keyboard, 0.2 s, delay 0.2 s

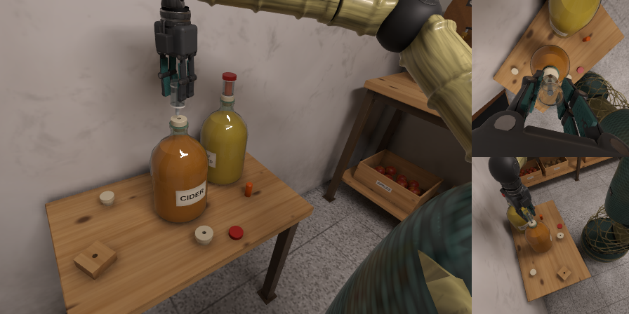R -117 251 629, 1 100 0, 87 0 -49, 35. Camera 656, 6 57 82, 99 -10 0

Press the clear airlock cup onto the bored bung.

> x10
